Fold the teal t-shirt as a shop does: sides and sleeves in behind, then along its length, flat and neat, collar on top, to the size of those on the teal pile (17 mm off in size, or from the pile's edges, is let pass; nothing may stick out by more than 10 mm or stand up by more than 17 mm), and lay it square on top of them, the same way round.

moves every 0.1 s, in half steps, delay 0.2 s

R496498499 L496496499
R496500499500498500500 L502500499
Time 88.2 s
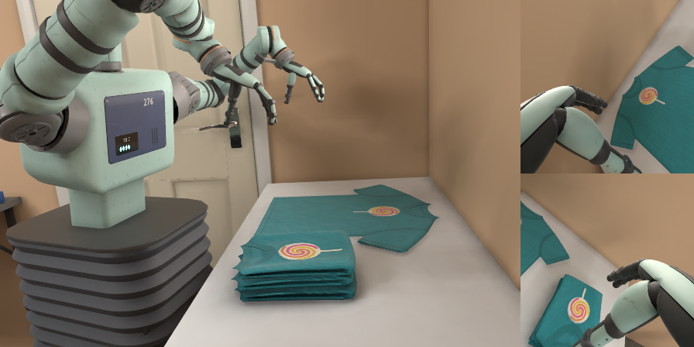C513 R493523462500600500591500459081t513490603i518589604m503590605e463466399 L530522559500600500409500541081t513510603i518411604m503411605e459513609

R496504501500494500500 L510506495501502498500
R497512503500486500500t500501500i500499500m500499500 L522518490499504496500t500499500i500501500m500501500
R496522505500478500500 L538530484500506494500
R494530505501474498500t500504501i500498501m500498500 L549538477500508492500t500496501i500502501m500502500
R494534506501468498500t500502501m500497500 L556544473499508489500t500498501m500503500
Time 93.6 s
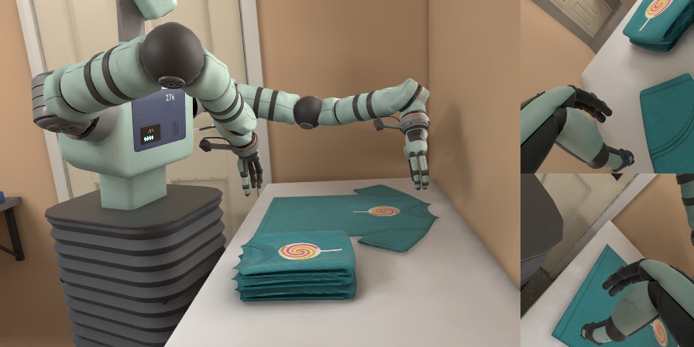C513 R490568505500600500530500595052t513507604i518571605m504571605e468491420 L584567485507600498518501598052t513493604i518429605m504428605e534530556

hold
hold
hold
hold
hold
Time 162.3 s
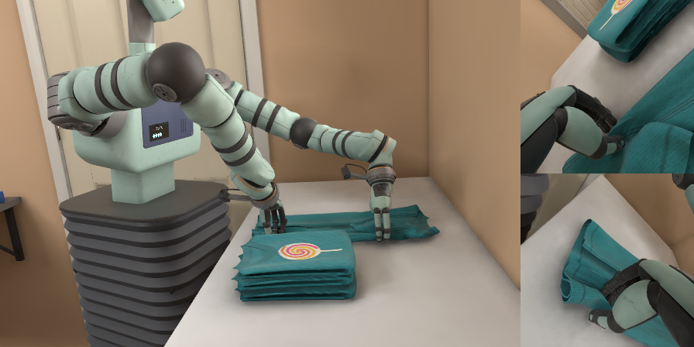C513 R500595486500600500546500589016t513525604i517554605m503554605e467497422 L559595474500600500511500599016t513475604i517447605m504447605e529546560

Ri500506500m500505500 Lt499506500i500498500m500498500
Rt500498500i500505501m500504501
Rt500497500i500506500m500505500 Lt500506500i500497500m500497500
Ri500504500m500504501 Lt500504500i500498500m500498500
Rt500495500i500507500m501507500 Lt500508500i500494500m500495500
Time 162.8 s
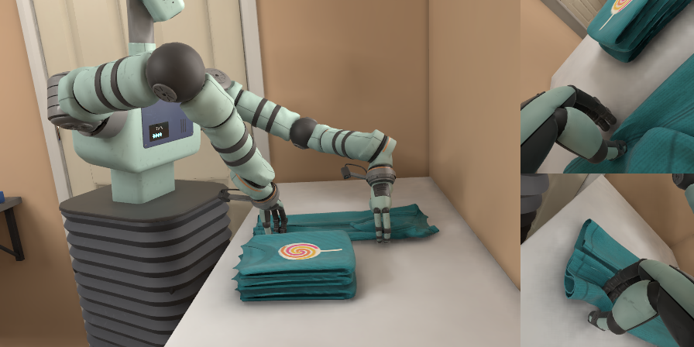C513 R500595486500600500546500589025t513522604i517560605m503559605e467497422 L559595474500600500511500599025t512481604i517444605m504444605e529546560

Lm500496500
Ri501504500 Lt501506500
Rt500497500i501503500m500503501 Lm500498500
Rt500496500i501504500m500504501 Lt501505500i500497500m500496500
Ri500503500m500503501 Lt501503500i500498500m500498500
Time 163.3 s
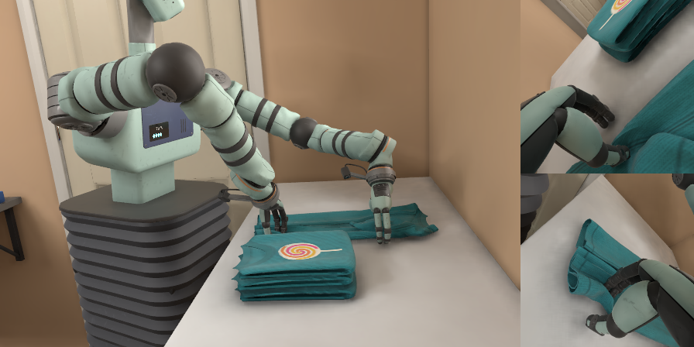C513 R500595486500600500546500589036t513518604i518566605m504565605e467497422 L559595474500600500511500599037t512487604i517438605m504439605e529546560

R498498501t500496500i500503500m499504500 L498496501t500504500i500497500m500497500
R499494502 L499492502t500503500m500498500
R499492502 L499492502t500502500
Ri500498500m500501500 Lt500500501
Ri500497500m500497500 Lt500497500
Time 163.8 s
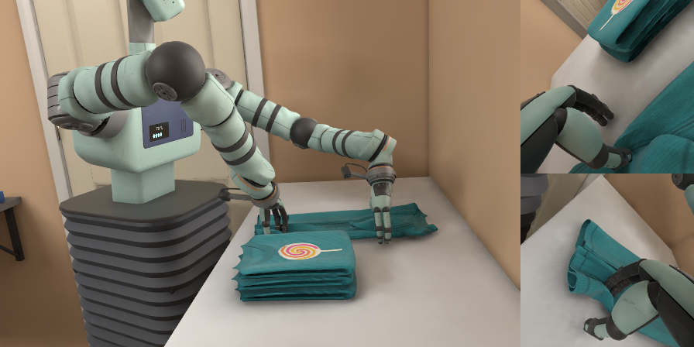C513 R501594487500600500546500589044t513513604i518569605m503569605e467496422 L560594474500600500511500599044t513491604i517435605m503435605e529546561

Lt500496500
R498498501i500498500m500497500
Rm500498500
L498496501
R496492499 L496490501
R496486499 L496484499
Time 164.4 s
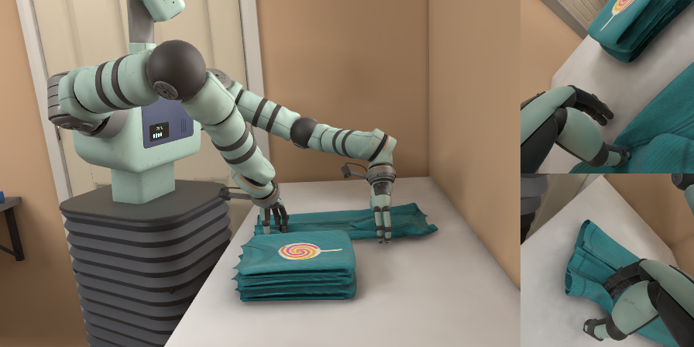C513 R501594487500600500546500589041t513513604i518566605m503566605e467496422 L560594474500600500511500599041t513488604i517435605m503434605e529546561

R495474496499502498500 L497472497
R495462494 L497460497500498500500
R495452494500506500500 L494452498500494500500
R495444494500512500500 L493450502500488500500
R495440496500516500500 L491450502500484500500
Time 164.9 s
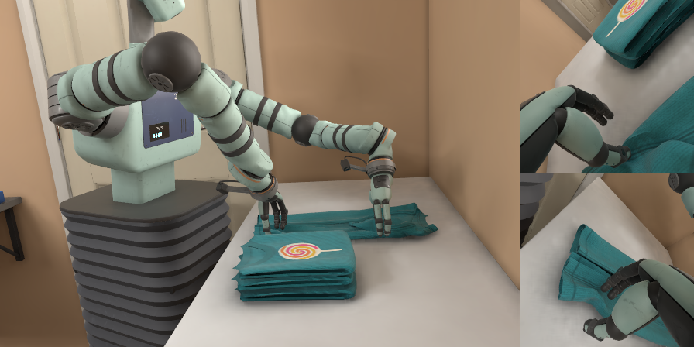C513 R500587485501600499547500588041t513513604i518566605m503566605e465489421 L559587474500600500510500599041t513488604i517435605m503434605e531542562

R495440496500516500500 L491452503500484500500
R496444499500514500500 L489458503500486500500
R498452499500514500500 L488466505500486500500
R498464499500510500500 L491474503500490500500
R496476501500506500500 L493484502500494500500
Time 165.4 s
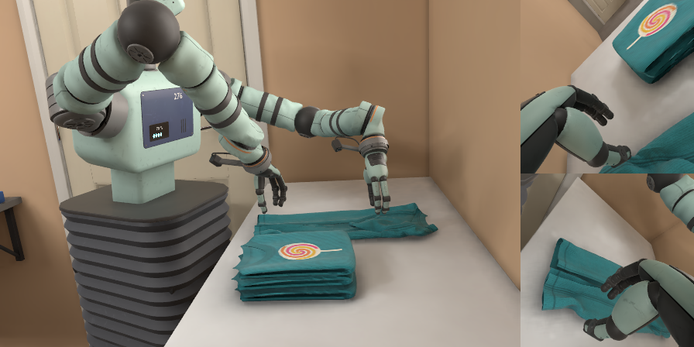C513 R500572484501600499559500581041t513513604i518566605m503566605e458479418 L557575474500600500496500600041t513488604i517435605m503434605e533538567

L496490501
R498496499
L498496501
R498498501
hold
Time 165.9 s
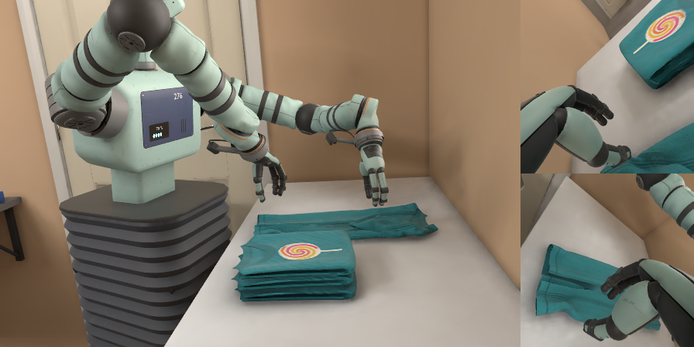C513 R500568484501600499563500578041t513513604i518566605m503566605e457477418 L556573475500600500492500600041t513488604i517435605m503434605e534537567

hold
hold
R497498503
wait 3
B499496506
B497488520
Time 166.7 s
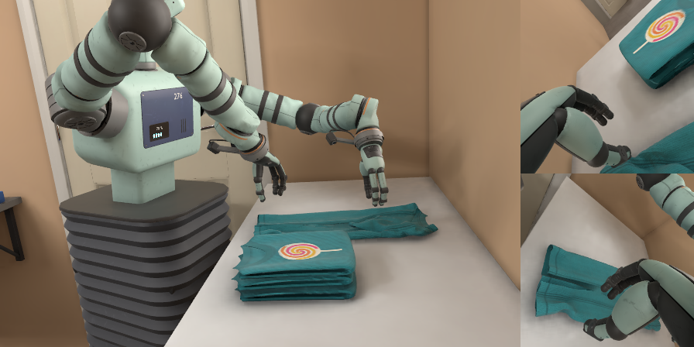C513 R500568485501600499563500578041t513513604i518566605m503566605e457477418 L556573475500600500492500600041t513488604i517435605m503434605e534537567

R494498498 B496479535
B495470548
B493464559
B493460566
B493458568
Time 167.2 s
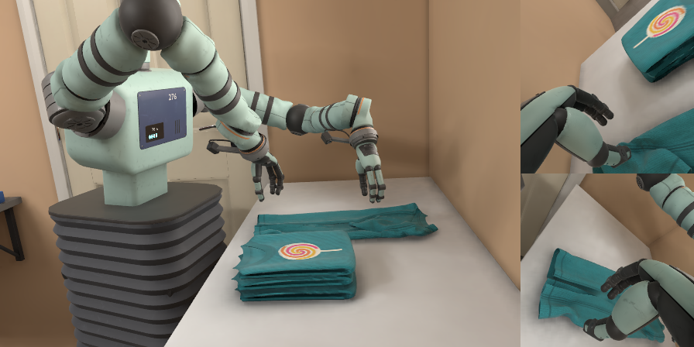C513 R498568486501600499553500585041t513513604i518566605m503566605e464477414 L555573484500600500480500598041t513488604i517435605m503434605e519537573

B493459566
B494464560
B495469551
B496477538
B497486524
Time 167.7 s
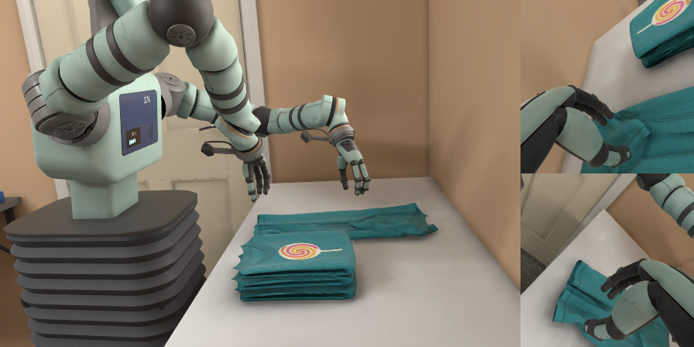C513 R492568488501600500530500595041t513513604i518566605m503566605e478477411 L548572499500600500457500590041t513488604i517435605m503434605e492537578

hold
L498498506
hold
hold
hold
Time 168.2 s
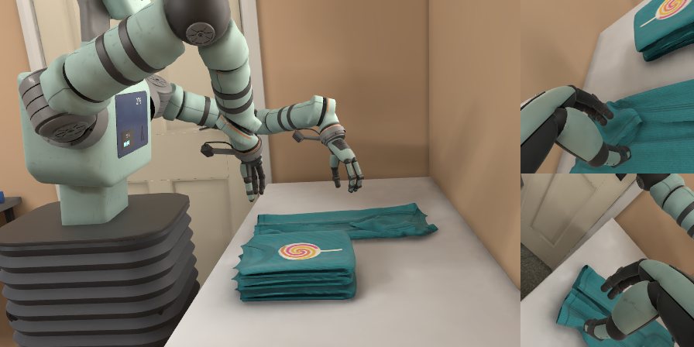C513 R491568489501600500525500597041t513513604i518566605m503566605e480477411 L547573504500600500452500587041t513488604i517435605m503434605e488537578

hold
hold
hold
hold
hold
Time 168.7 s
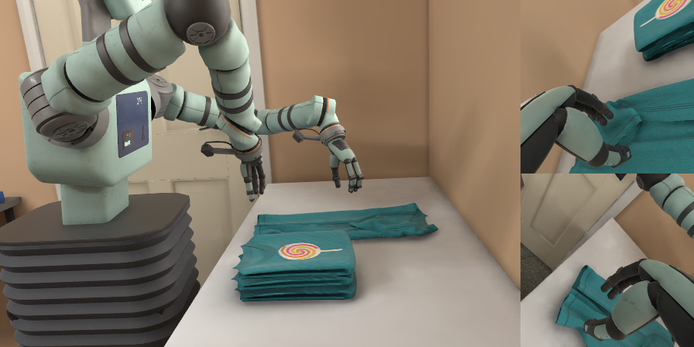C513 R491568489501600500525500597041t513513604i518566605m503566605e480477410 L546573503500600500452500588041t513488604i517435605m503434605e488537578

R493498502501502504500
R483496507507508512500
R474494515510516522500e504510501
R464492522515522534500e505508506
R455488530520530546500e506512502
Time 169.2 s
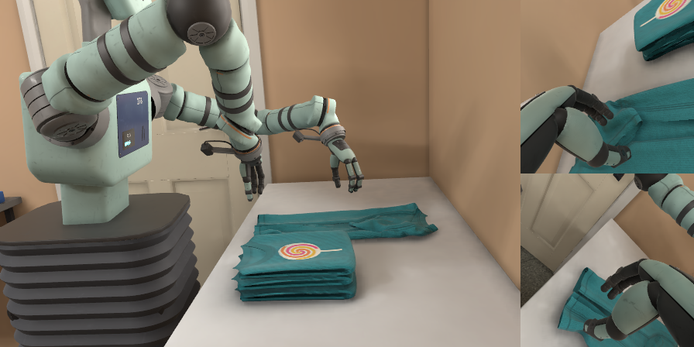C513 R489568491494600503529499596041t513513604i518566605m503566605e480478410 L546573504500600500452500588041t513488604i517435605m503434605e488537578

R449480537522536559500e507520498 Le501500496
R445472542525542570500e508524500
R446462548528548582500e509526498
R451450552528554592500e511528497
R461438553529558603500e507530498
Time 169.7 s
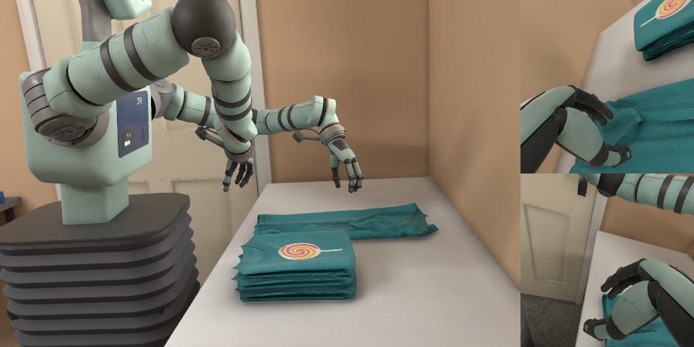C513 R475562501450580532559505581041t513513604i518566605m503566605e482484409 L546573504500600500452500588041t513488604i517435605m503434605e488537578

R474432551530560614500e508536500
R494426548531560624500e509542498
R516426538533560633500e507548490
R538434526534560642500e506552487
R557446513535558646500e503550490
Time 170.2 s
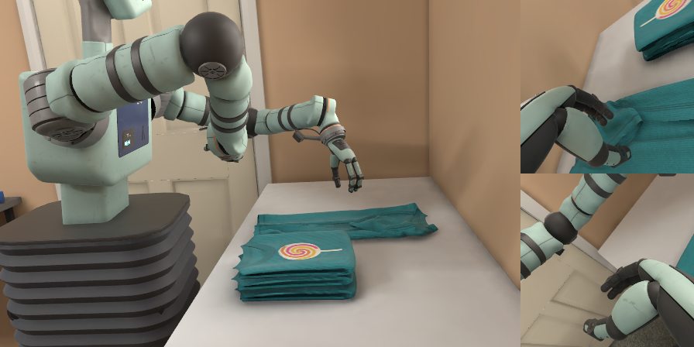C513 R470541517440495580562559551041t513513604i518566605m503566605e484493409 L546573504500600500452500588041t513488604i517435605m503434605e488537578

R569464500541556648500e503552490
R577482486545556649500e500552492
R578500476550554651500e499554489
R573516468555552648500e495554488
R564530461561550642500e493554488
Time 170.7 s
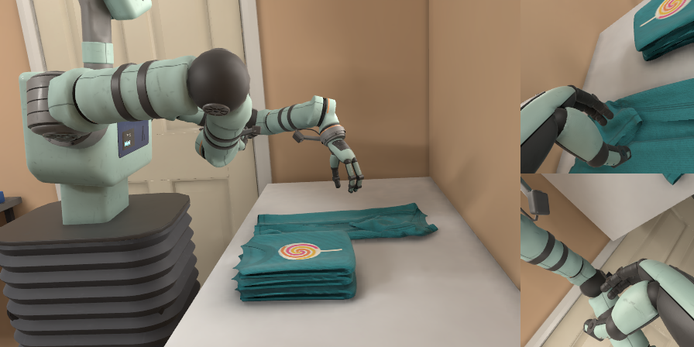C513 R492530517544444570484572567041t513513604i518566605m503566605e484506406 L546573504500600500452500588041t513488604i517435605m503434605e488537578

R551540457565552637500e491552487
R535548454567554629500e489552488
R520552456568554621500e487548488
R506554458567556610500e486544490
R495552461563556601500e486542490
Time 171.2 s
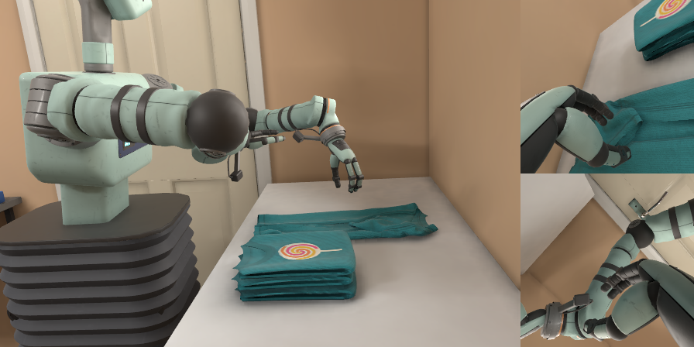C513 R509543504596523517487484598041t513513604i518566605m503566605e482520403 L547573504500600500452500588041t513488604i517435605m503434605e488537578

R488548465559556593500e486540490
R483544468554556583500e486538492
R477538472547554573500e485532493
R474532475541552565500e485528493
R475526478536548555500e487526494
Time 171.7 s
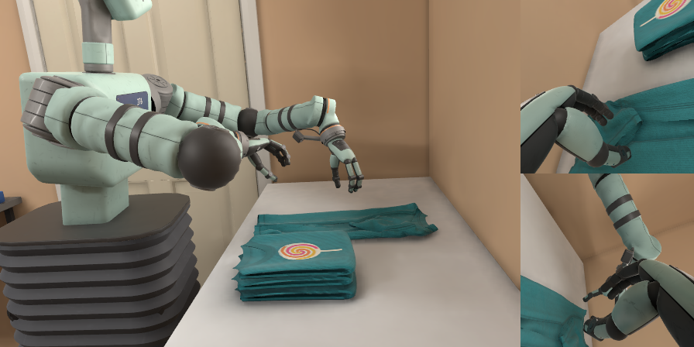C513 R505559494549587511565456562041t513513604i518566605m503566605e478531400 L547573504500600500452500588041t513488604i517435605m503434605e488537578

R477522480528542546500e489522495
R480516483522536538500e489520495
R483512487518530531500e491514495
R485508489513524525500
R488504492507516517500
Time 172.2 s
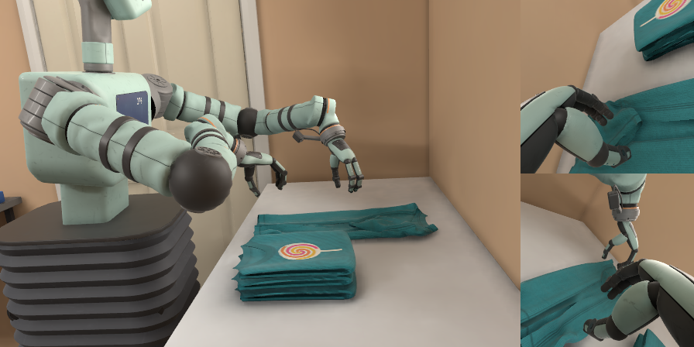C513 R498567489513596526597482519041t513513604i518566605m503566605e474537399 L547573503500600500452500588041t513488604i517435605m503434605e488537578

R493502496504510507500
R496500499501504502500
hold
hold
hold
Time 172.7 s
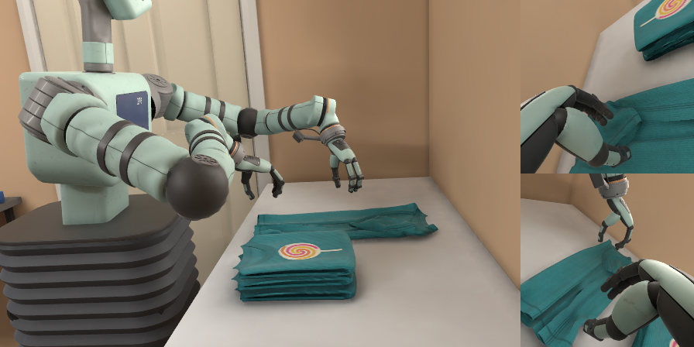C513 R496568488505595530599492507041t513513604i518566605m503566605e474538399 L546573504500600500452500588041t513488604i517435605m503434605e488537578

hold
R498496499
hold
R498496499
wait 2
L491496503498496499500
R498498499500498500500t500501500 L483496509498492501500
R498498501i500499500 L472498517495488503500t500499500
R498500501500496500500t500500501i499500500 L460498521491482502500t500499500
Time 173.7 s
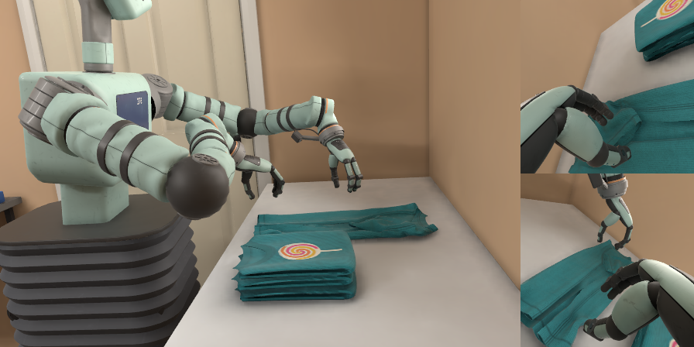C513 R496568488505595530599492508041t513513604i518566605m503566605e474538398 L545573504500600499449501586041t513488604i517435605m503434605e487537580

R498504501500494500500t500505500i500497500m500498500 L449496524489478503500t500495500i500503500m500502500
R498508501500494500500t500501500i500499500m500499500 L442498524488474505500t500498500i500501500
R498512501498494499500t500506499i500497500m500498500 L441498522488472505500t500495500i500504500
R498512501498494499500t500499500i500499500m500499500 L440498519488472505500t499500500i500501500
R498514501500494500500t500499500 L438498517488474505500t500501500i501500500
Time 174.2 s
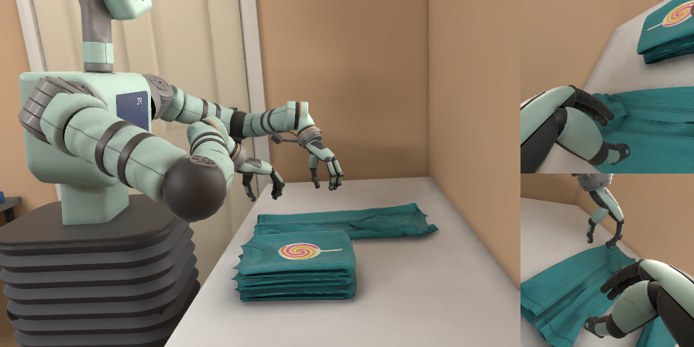C513 R496570488504595530599492513036t513516605i518564605m503564605e473538397 L532573511499599488431507572035t513484604i517437605m503436605e477540594

R498516501500494500500 L437500514488474505500i500499500
R497520503i500501500 L436506512489474507500i500499500
R498522506500498500500 L435512507491472508500
R498528508 L434524503491472508500
R497532510 L435536499491474508500e449552501
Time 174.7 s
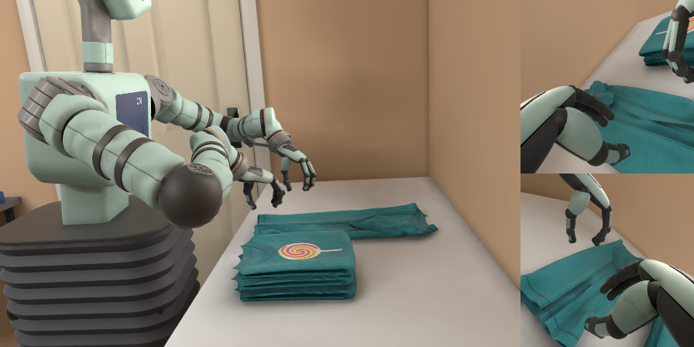C513 R496576489502596530598493517036t513515604i518564605m503564605e471541397 L514574514498597478414510551036t513485604i518437605m503436605e465545603

R498532512 L440540497494476506500
R497530510 L449540495494478505500
R498522508 L462530495497484503500
R499512504 L476516495499492504500
L489506497499496502500
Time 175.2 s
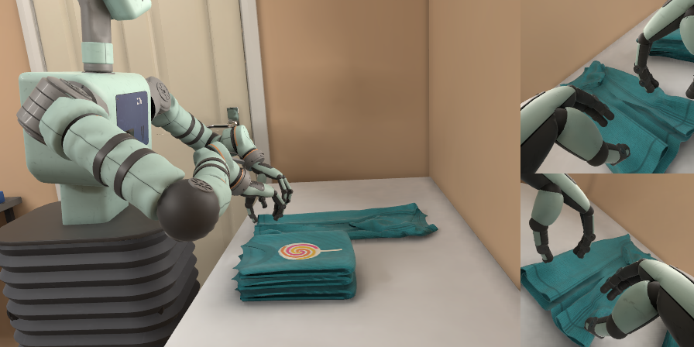C513 R496585492502596530598493517036t513515604i518564605m503564605e469547400 L500585514499596471405508530036t513485604i518437605m503436605e452558602

R498500499
hold
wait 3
L498498499
L498500499
hold
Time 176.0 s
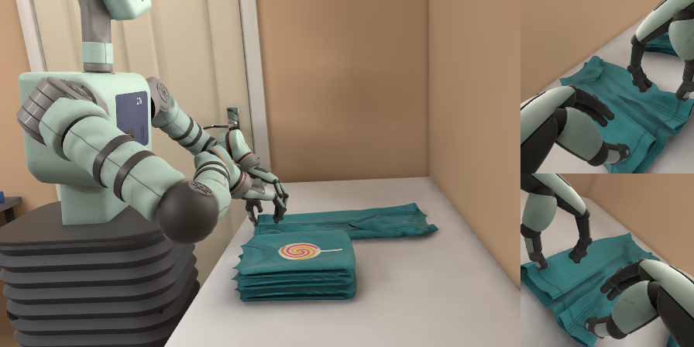C513 R496586492502595530598493517036t513515604i518564605m503564605e469548400 L499586514498596471404507529036t513485604i518437605m503436605e451559602

hold
hold
R498502499 L498500499
R498506499 L498506499
R497514497e500500500 L498514499
R497520497e498502499 L498520499
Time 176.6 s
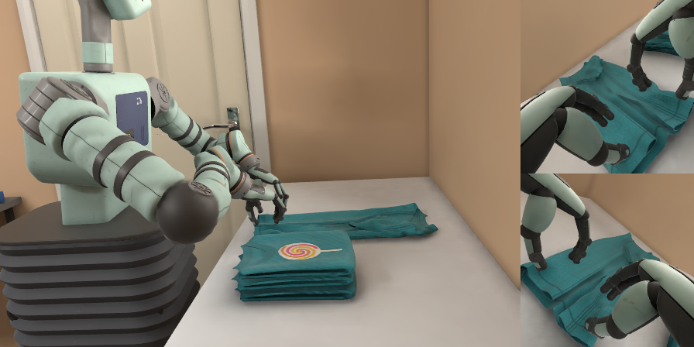C513 R496586492502595530598493517036t513515604i518564605m503564605e469548400 L499587514498596471404507529036t513485604i518437605m503436605e450559602

R499524498498500501500e494508500 L500522500
R499524498e493510502 L500520500
R499516498500500500500 L498514499
R499508498 L498510499
R498502499
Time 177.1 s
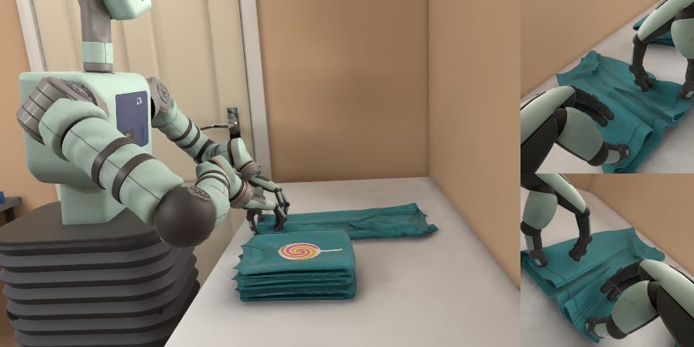C513 R496593492501596529598494517036t513515604i518564605m503564605e467550400 L499593514498596471404507529036t513485604i518437605m503436605e448561601

R498500499
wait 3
Rm500501500
R498500499 L498500499
hold
R498500501t499500500 Lt499500500
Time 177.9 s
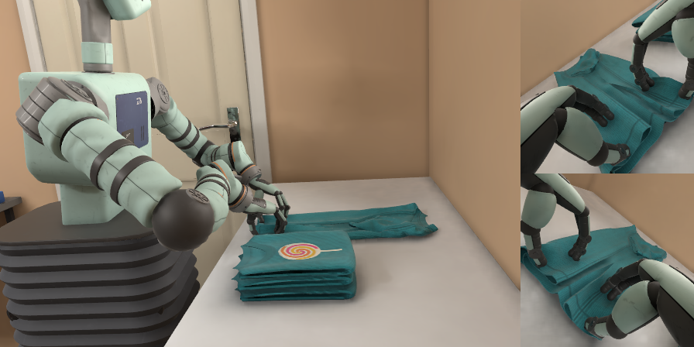C513 R496594492501596529598493517036t513515604i518564605m503564605e467550400 L499594514498596471404507529036t513485604i518437605m503436605e447562601

L499500498
R500500500
R500502500t500499500
Rm500500501
R498500499
Lt500500501
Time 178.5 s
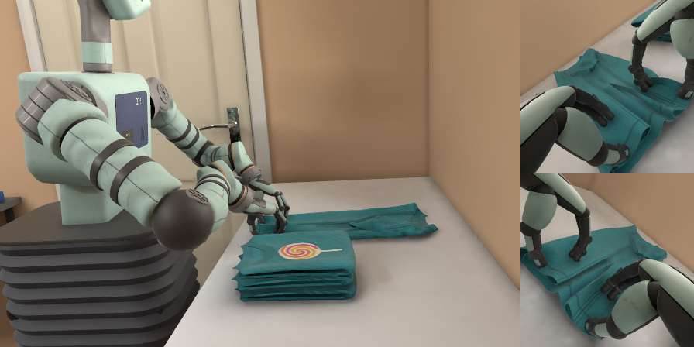C513 R496594492501596529598493517036t513515604i518564605m503563605e467551400 L499594514498596471404507529036t512485604i518437605m503436605e447562601

Rt500502500i500497500m500498500 L498500499t500499500i500501500
Rt501509499i500494499m500497499 Lt501486498i500509499m500505499
Rt502521495i499487497m500493498 Lt502474493i500517496m500509498
R500502500t503530490i499482495m500489497 Lt503471490i499519495m500511497
Rt502526490i499483495m500489497 L501500498t502479491i499514495m500510497
Rt501515494i500489497m500491498 Lt501493498i500506499m500506499
R496500501t500506499i500493499m500495500 L498498499t500500501i500503500m500502501
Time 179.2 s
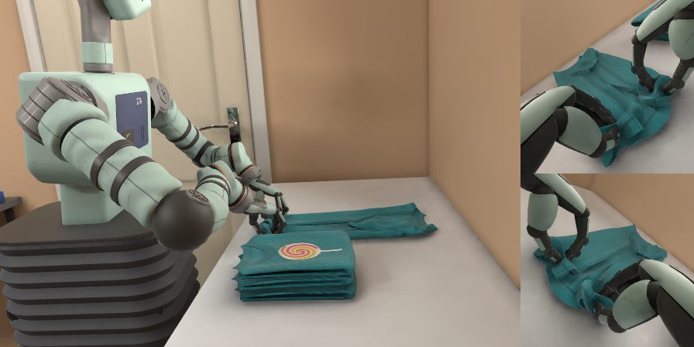C513 R496594492502596529598493517005t515536600i517551603m503555603e467551400 L499595513498596471404507529003t514464599i517450603m503446603e447562601

Rt499502500i501496500m500498501 L496500499t500503502i500501500
R498500499t499499501i500497500 Lt499504502i500501500
Rt499497501i500499500m500499501 L498500499t499505502i500499501m500501501
Rt499497501i500499500
R498502499t499496501i500501500m500501501 Lt499505502i500498501m500499501
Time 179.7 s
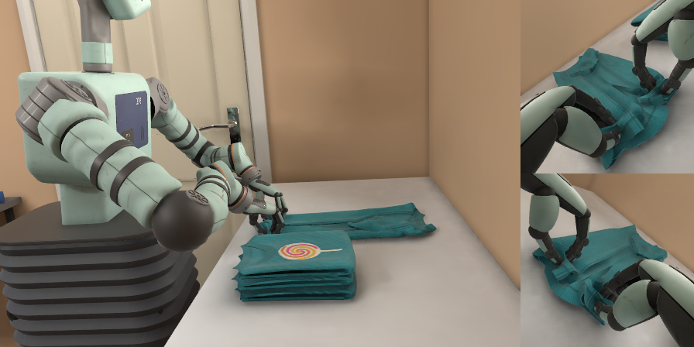C513 R496594492502596529598493517006t514532602i517551604m503552604e467551401 L499594513499596471405507529008t514469603i517450604m503447604e447562601

Rt498492502i501503501m500502501 L498502499t499506502i500497501m500499501
Rt498492503m500502502 Lt499506502
Rt499497502i500499501m500499502 Lt499502501i500501501m500502501
Rt500506499i500497499m500500501 Lt500494498i500505499m500501500
Rt501519493i499488495m500495498 Lt502481493i500513495m500505498
Rt503527488i499483493m500492497 L498502499t503473488i499517492m500508497
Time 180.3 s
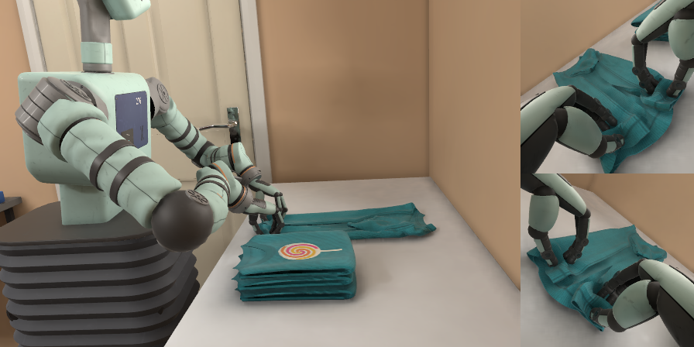C513 R496594492502596529598493517011t514528604i518551605m503552604e467551401 L499594513499596471405507529011t513472604i517449605m503448605e447562601

Rt503524488i499484493m500491497 L498500499t503476488i499515493m500508497
R498500499t503524487
Rt503524487i499484493 Lt504477488i502516493m501507498
R498502499t503525487m501492497 Lt504476487m501507497
Ri501483493 Li503517492m501508497
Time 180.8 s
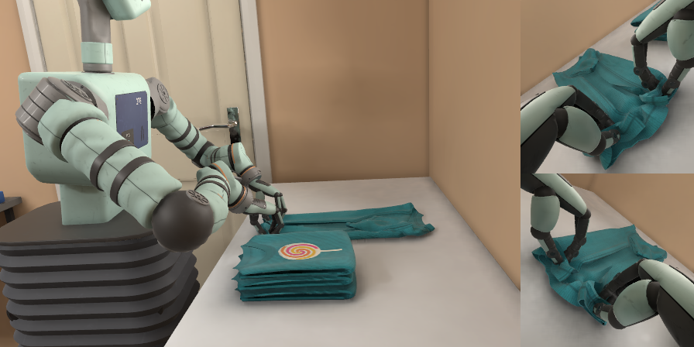C513 R496594492502596529598493517002t513534603i516548604m503549603e467551401 L499595513498596471405507529001t512465602i514452604m503451603e447562601

L498502499i501518492
Rt504526486i503483492m500492497
Ri502482492 Lt504476487
Lm500508497
hold
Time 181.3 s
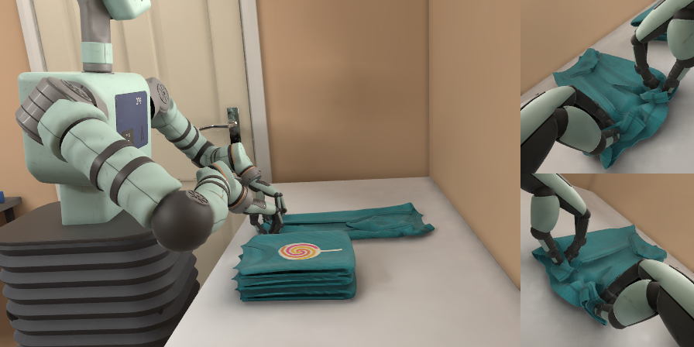C513 R496594492502596529598493517002t512534603i514547604m503548603e467551401 L499595513499596471405507529001t513465602i515452604m504451603e447562601

Rm501491497
hold
Rt503527486 L498500499
R498498499 L500496500500502500500
R498492499 L499490502t503475487
R498484499500502500500i500482491 L499482502i501518492m500508497
R498474499t503528485m501491496 L499474502
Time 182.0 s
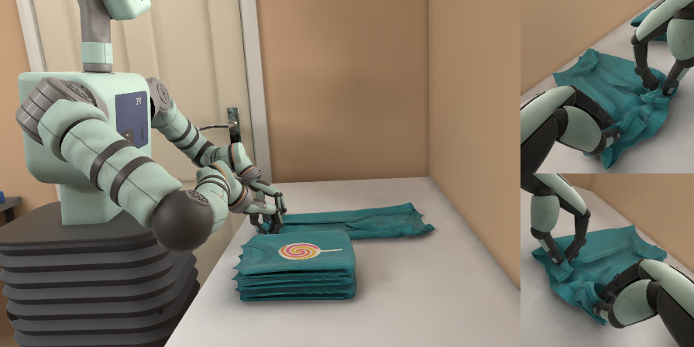C513 R496594492502596529598493517001t514534603i517547604m503548604e467551401 L499594513498596471405507530001t513465602i515452604m504452604e448561601

R498466499i500481491 L499466502500502500500t503475486i500519491m500509496
R498466499502502501500m500491496 L499464504
R498464499 L501464504501502502500t502474486
R500464500499502502500 L501464502501502504500
R502464501499502504500m501490496e517476505 L504462501501502504500i498519491m501509496
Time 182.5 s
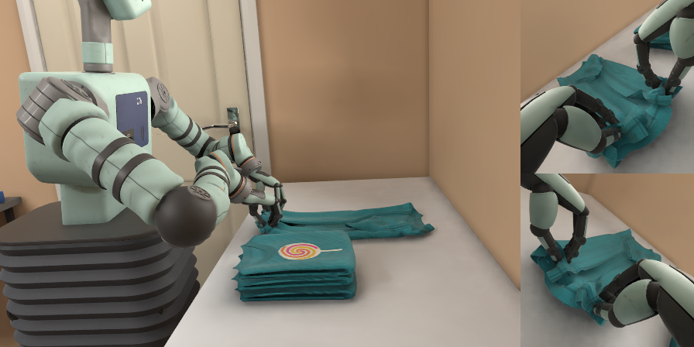C513 R496587492502596529599493516001t514534604i516547605m504548604e469549400 L499587515498596471405507531000t514465603i519452605m503452604e451558603

R504464501501502504500e518474503 L505464504501502504500
R504464501501502504500 L505466504
R506466502501502504500i500481491 L506464502501502504500
R506466502501502504500t503529484 L508464500501502504500m501509496
R508466500501502504500 L510468501501502504500i500520491
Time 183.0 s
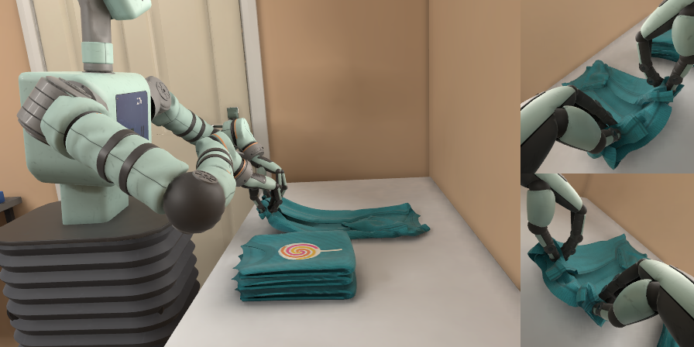C513 R497578492499596529599497514001t514533604i517547605m504547605e473543402 L501578516494596472405503532000t513465603i516452605m503452604e458551604

R513468500501502504500 L515470500500504506500
R515470498501504504500 L516470501500504506500
R515474498501504504500 L516472501501504504500t503473485m500510495
R513478500501502504500 L513478500
R509486498 L509486498499502502500
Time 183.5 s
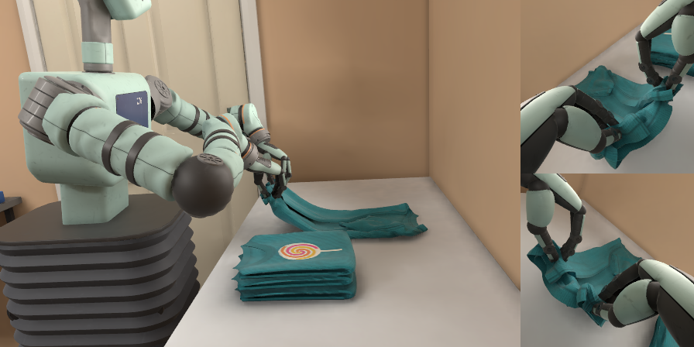C513 R501570493495595530599501511001t514533604i517546605m505547605e476537402 L505570516487595472406498535000t514465603i518453605m504452604e464544605

R504492499 L504490499t503472485i498520490
R501494498500502500500
hold
R498496499500500500500
hold
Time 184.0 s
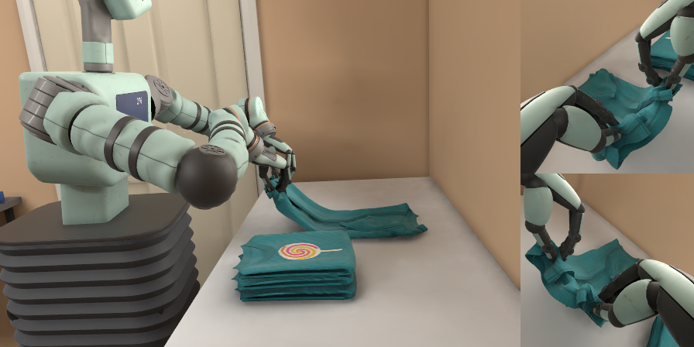C513 R503567493494595530599503510001t514533604i517546605m505547605e477535403 L507567516486595472407497536000t514465603i518453605m503453604e465542605

R498496499 L499494498
R498490499 L498490499
R498480499 L498482499
R498470501 L499470502
R499466504500502500500 L499464502
R501468502499502502500 L501468502502502501500
